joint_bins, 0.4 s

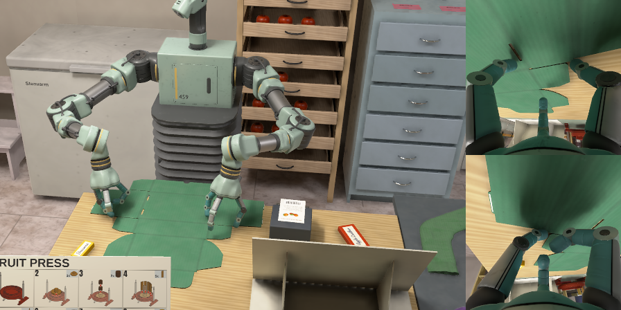R joints 75 37 -71 86 -135 97 120, 616 -189 815, 25 19 -95, 19 95 24, 9, tips 0 0 147, 17 9 108, -16 10 108. L joints 78 31 -72 82 -136 99 119, 632 150 828, 25 -18 -95, -17 96 -23, 94, tips 0 56 147, 47 -28 146, -47 -28 146. Torso joints 247. Base. Camera 2087 317 1938, -85 -7 -51, -10 100 2

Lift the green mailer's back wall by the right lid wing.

133 125 135 107 139 121 108 18 128 128 128 128 128 128 128 128 128 138 122 123 140 125 148 147 171 128 128 127 128 128 128 128 128 128 128 128 128 128
